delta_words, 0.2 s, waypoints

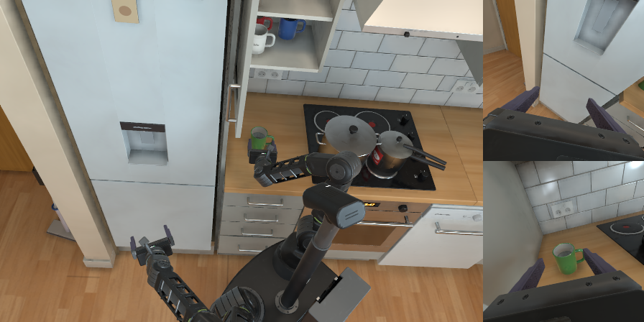R 210 1364 1115, 3 37 93, 100 0 -3, 90. L -211 1345 645, -28 57 77, 92 -7 38, 110. Camera 2419, 7 80 59, 100 -9 0

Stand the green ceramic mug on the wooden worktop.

R up 10 near 8 tipaway 0 L right 0 tipaway 0
